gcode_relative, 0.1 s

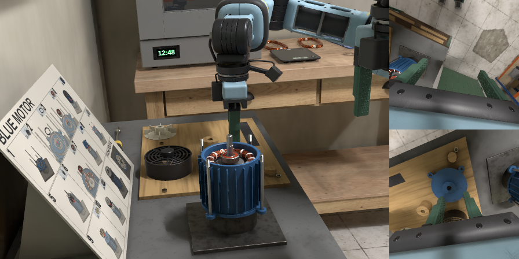R 506 -237 106, 1 0 -100, 31 95 0, 40. L 430 144 251, 0 0 -100, 0 100 0, 110. Base. Camera 837 624 479, -25 -90 -36, -95 29 -6

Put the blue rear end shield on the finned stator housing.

T1 G91 G1 X-0.3 Y-2.1 Z-9.1
